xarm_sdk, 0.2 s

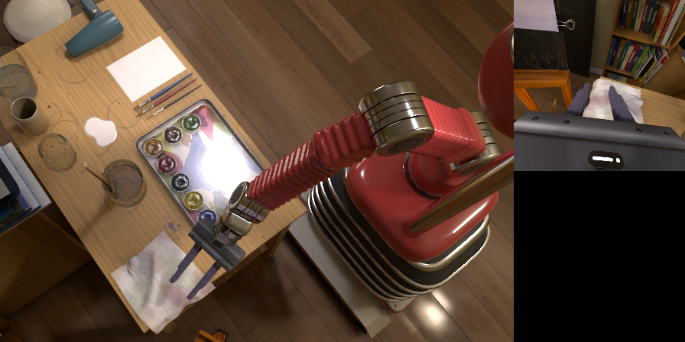R 172 704 827, -15 81 -57, 98 18 0, 46. Camera 2 733 2126, 22 -25 -94, -61 -79 7
arm.set_servo_cartesian([171.7, 704.2, 827.4, 180.0, -55.4, 100.6])
arm.set_gripper_position(304)

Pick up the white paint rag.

arm.set_servo_cartesian([167.8, 715.2, 806.3, 181.1, -55.1, 99.7])
